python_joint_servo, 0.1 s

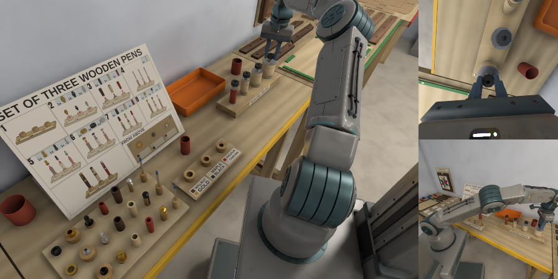R joints 98 59 42 53 -36 78 -151, 174 -665 981, 1 0 -100, 100 -5 1, 25. Torso joints 524. Base. Camera 217 312 1495, 12 -67 -73, -97 -23 5
arm.servo_j([1.703, 1.032, 0.740, 0.930, -0.628, 1.363, -2.638])
arm.gripper.move(0.025)
torso.move(0.524)
base.move(0.000, 0.000, 0.000)

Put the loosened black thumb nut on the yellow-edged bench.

arm.servo_j([1.718, 1.032, 0.779, 0.936, -0.664, 1.375, -2.902])
arm.gripper.move(0.000)
